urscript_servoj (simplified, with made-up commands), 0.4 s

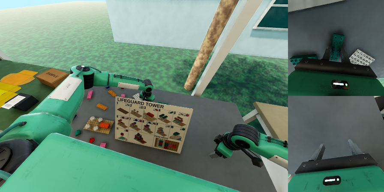R joints 51 75 -78 135 64 -80 4, 361 -326 78, 0 -1 -100, -84 54 -1, 80. L joints 80 28 -107 87 82 -68 46, 607 124 22, 0 0 -100, 28 96 0, 30. Torso joints 621. Base. Head 15 48. Camera 131 19 670, 65 17 -74, 26 -97 0
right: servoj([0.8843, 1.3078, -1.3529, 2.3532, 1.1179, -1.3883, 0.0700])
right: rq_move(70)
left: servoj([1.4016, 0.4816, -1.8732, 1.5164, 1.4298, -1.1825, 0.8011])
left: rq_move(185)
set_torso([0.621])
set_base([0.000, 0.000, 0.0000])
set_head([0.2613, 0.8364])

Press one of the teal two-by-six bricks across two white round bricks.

right: servoj([0.8849, 1.3079, -1.3526, 2.3546, 1.1181, -1.3894, 0.0710])
left: servoj([1.4765, 0.5461, -1.8613, 1.5908, 1.4805, -1.2315, 0.8030])
left: rq_move(207)
set_base([0.000, 0.000, 0.0002])
set_head([0.2591, 0.8364])
